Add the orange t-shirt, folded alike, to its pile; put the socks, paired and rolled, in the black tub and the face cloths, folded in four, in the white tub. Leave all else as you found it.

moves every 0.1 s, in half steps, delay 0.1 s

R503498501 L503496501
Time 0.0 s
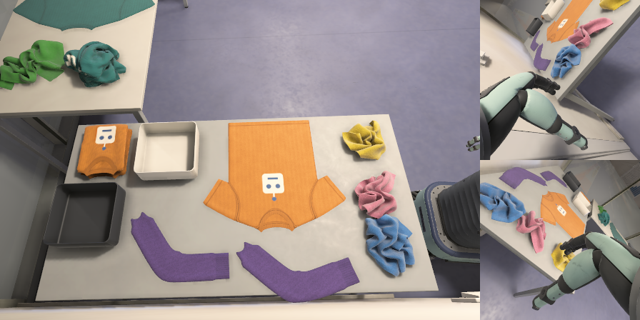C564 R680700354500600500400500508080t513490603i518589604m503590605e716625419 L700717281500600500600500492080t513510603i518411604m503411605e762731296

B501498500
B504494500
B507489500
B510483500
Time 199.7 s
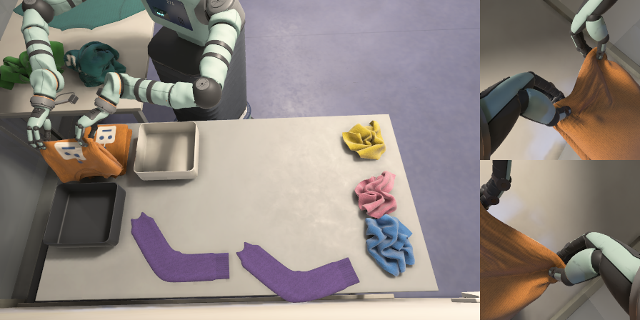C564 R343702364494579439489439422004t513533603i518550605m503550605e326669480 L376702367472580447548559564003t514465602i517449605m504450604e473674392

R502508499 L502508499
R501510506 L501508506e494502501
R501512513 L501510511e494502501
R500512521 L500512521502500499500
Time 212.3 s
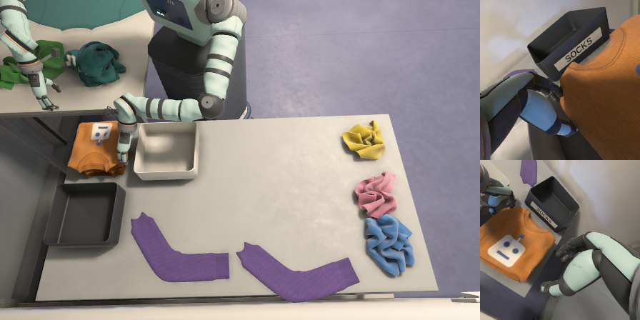C564 R341700409502598521494521402048t512509604i518570606m503569605e322640493 L386747379476597499504502600048t513491605i518430605m503430605e473700399

L495500503500500512500
L496498500500500512500
L498498501
hold
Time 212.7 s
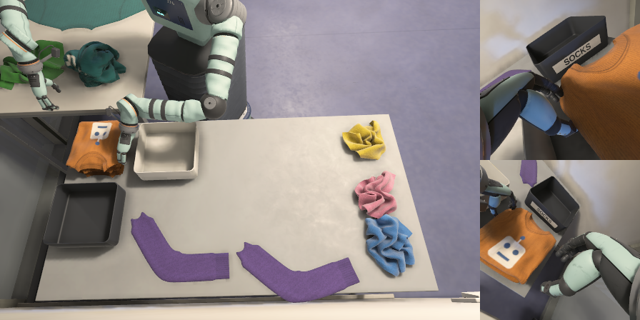C564 R341700409502598521494521402048t512509604i518570606m503569605e322640493 L385748379469595499504502600048t513491605i518430605m503430605e474701400

hold
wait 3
R492516474494500501500t501501500i500499500
R482534448488502502500t501502500i500498500m500499500
R478540441485502502500t501506500m500498500 Li500501500
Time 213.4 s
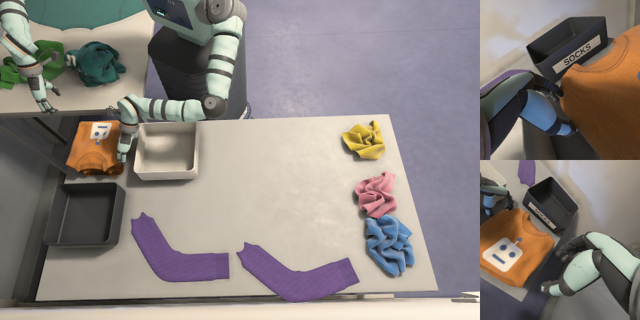C564 R339704403501599517493517402047t513509604i518569606m503569605e323643490 L385748379469595499504503600048t513491605i518430605m503430605e475701400

R482540444485502502500t500502500
R482538448485502502500t500504500i500497500
R484538452485502502500t500508499i500494499m500496499
R484538456483502503500t500502500i500499500m500499500
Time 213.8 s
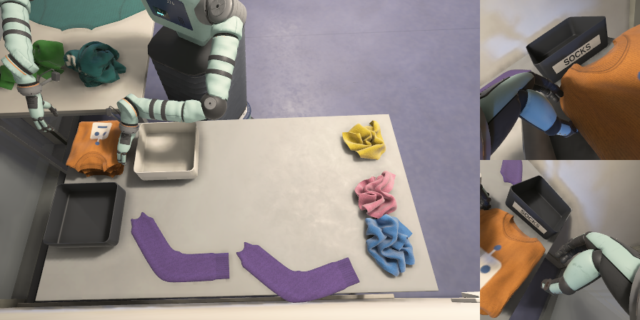C564 R334713391501600507492507401039t513514604i518566605m503567605e325652483 L385748379469595499504503600048t513491605i518430605m503430605e475701400

R485536458483502503500t500499500i500499500m500498500
R488534463483502503500
R489534469485502502500t500499500m500499500e513532479
R492534474485502502500i500499500m500499500
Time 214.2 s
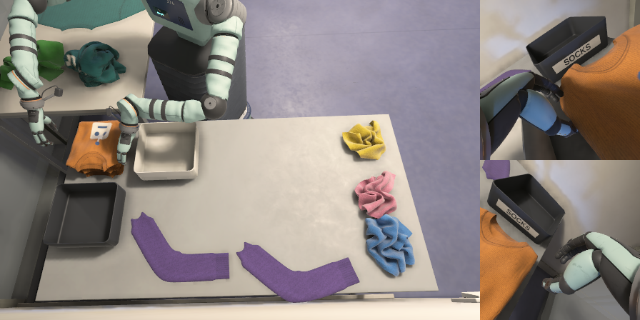C564 R331722382500600495491495401038t513514604i518565605m503565605e327660478 L385748379469595499504502600048t513491605i518430605m503430605e475701400

R494534478483502503500t500501500i500498500m500498500
R495534487485504502500t500504500i500497500
R498532492487502501500t500501500i500499500
R501530497491502501500
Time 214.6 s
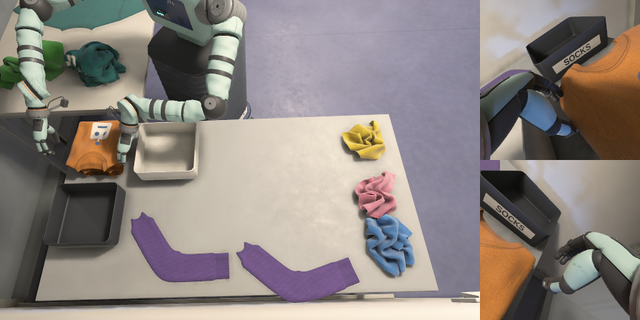C564 R330729378498599486489486402035t513516604i518563605m503564605e328664477 L385748379469595499504502600048t513491605i518430605m503430605e475701400

R502530499
R503532501500500500500
R504530500503500501500
R503530501503500501500
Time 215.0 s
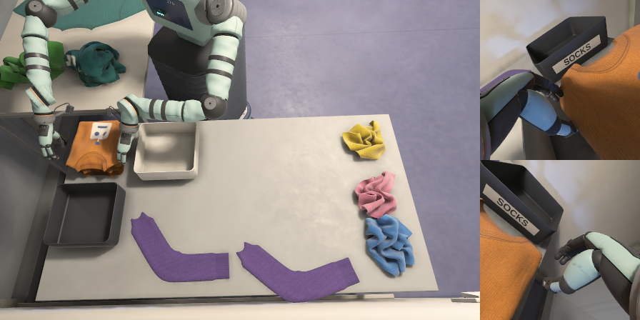C564 R330736377498599484488484402035t513516604i518563605m503563605e329669476 L385748379469595499504502600048t513491605i518430605m503430605e475701400

R503526501
R504522502502500499500
R506518503
R506512503501500495500
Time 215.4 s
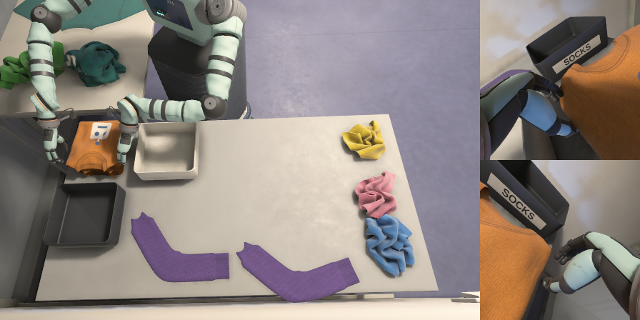C564 R331743376499599486489486402035t513516604i518563605m503563605e332675474 L385748379469595499504502600048t513491605i518430605m503430605e475701400

R504508502501500490500 Li500499500
R506508503500500488500 Li500499500
R511506503500500488500
R512504505500500488500
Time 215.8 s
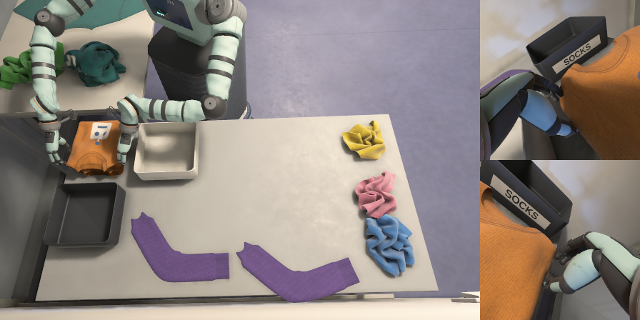C564 R332746376507599487488487402035t513516604i518563605m503563605e332678474 L385748379469595499504502600049t513491605i518430605m503430605e475701400

R511502503500500488500 Li500501500
R511500503499500489500
R509502504499500491500
R509500504499500491500
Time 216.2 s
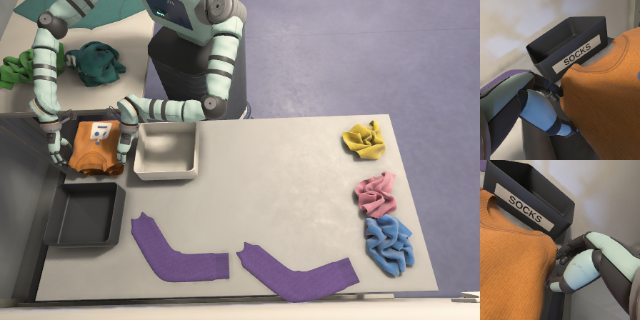C564 R334747376515598486487488402035t513516604i518563605m503563605e333681474 L385748379469595499504502600048t513491605i518430605m503430605e475701400

R511498503499500491500
R511498503499500491500
R511498503501500490500
R514498504501500490500
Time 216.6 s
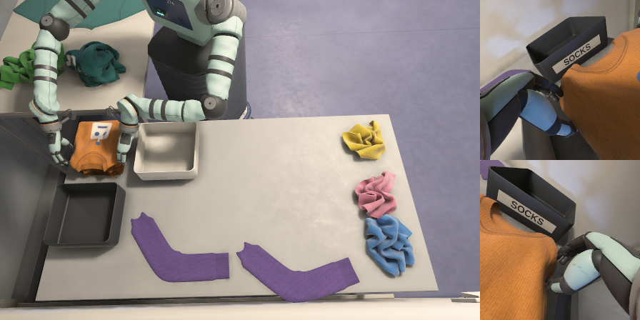C564 R335747377522597487486490402035t510516604i518563605m503563605e333684475 L385748379469595499504503600048t513491605i517430605m503430605e475701400

R514498504499500491500t503499501 Li501500500
Rt504499501
Rt505499501
Rt506499501
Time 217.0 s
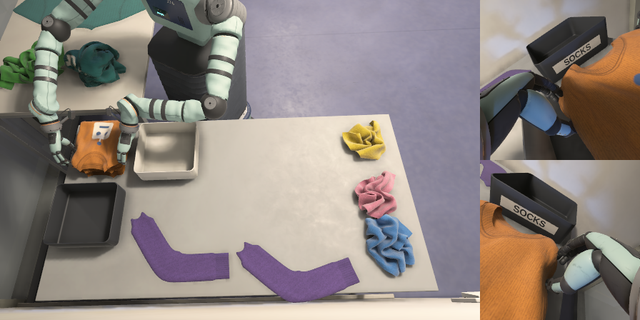C564 R336747377526596487486490402035t510516604i518563605m503563605e333685475 L385748379469595499504503600048t513491605i518430605m503430605e475701400

hold
Rt506499500
R496498500500500507500t507499500 L508498502500500493500
R485498502501500513500 L517496502501500486500
R480496502500502516500 L522494501501500481500
R482492501497502515500 L520492502501500481500
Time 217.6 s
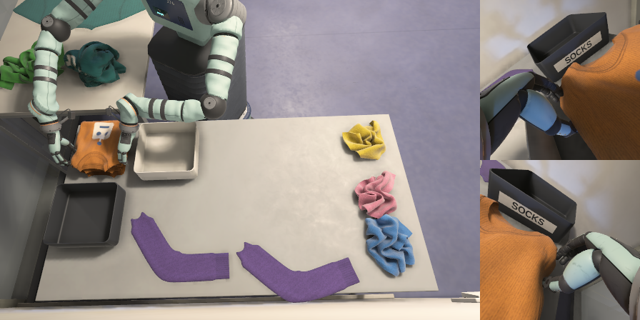C564 R335747377521597487486490401036t516515605i518563605m503563605e333684475 L387748379474597499504502600049t513491605i518430605m503430605e474700399

R488490502497500515500t497501500e502482492 L513492502501500481500i499500500
R490490503499500514500t496501500 L510490501502500483500
R493484504500500512500 L508484502501502486500
R499478505501500509500 L505478501499504491500
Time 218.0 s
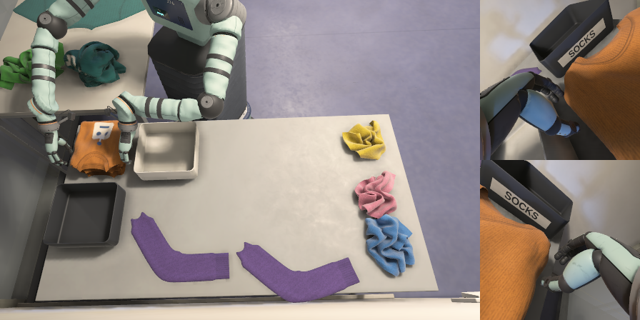C564 R330746376509599486487487402035t514515605i518563605m503563605e332679474 L391746379489599500505501600048t513491605i518430605m503430605e472698399

R501468506501500509500 L502468503499504494500
R502462508501500509500 L503462505500504493500
R502454508500500507500 L503456505500504493500
R502452508501500506500 L501452506499506494500
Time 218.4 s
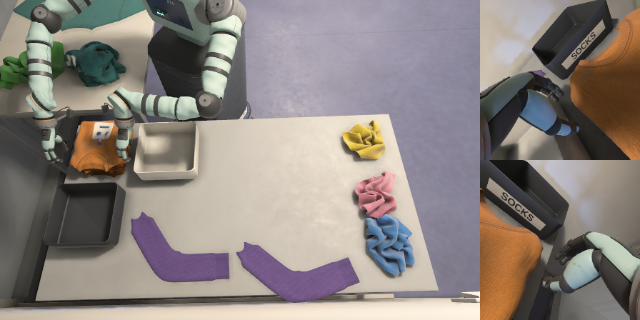C564 R329740377503599486488486402035t513515605i518563605m503563605e330671475 L391740379495600500508500600048t513491605i518430605m503430605e471694398

R501452511501500506500 L501452506499506494500
R504454511501500506500t499499500i500501500m500501500 L503456505500506493500
R504458511504500502500 L504458507501510495500
R505462513509498499500t500498500i500502500 L502462508503516498500
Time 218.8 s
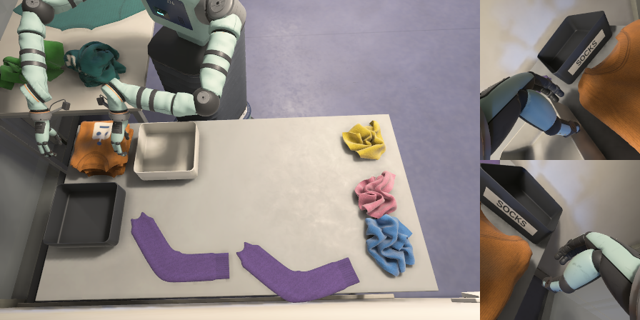C564 R329730379499599487489487402036t513515605i518564605m503564605e328664477 L392730380500600500513500599048t513491605i518430605m503430605e470689396

R506460515512498500500i500501500m500501500 L503462510505520497500
R508462518512498500500t500498500i500502500m500502500e501472502 L504462511505522497500
R508462523511498499500i500501500 L503462514503522498500
R511462528511498499500t500498500i500502500 L503462517504520500500
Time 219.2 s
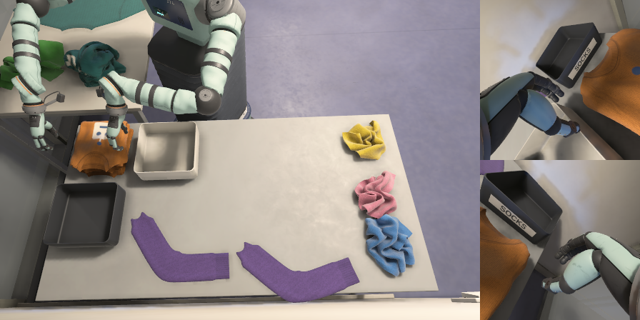C564 R330722382499600495490495401039t513514605i518565605m503565605e327658479 L392723382502600503528496596048t513491605i518430605m503430605e472686394

R512462530511498499500i500501500m500501500 L504462519503520498500
R513462534513498499500t500498500i500502500m500501500 L503464521505522497500
R514462536513498499500m500501500 L503464521505522497500
R517464538512498498500t500498500i500502500m500502500 L503464521503520498500
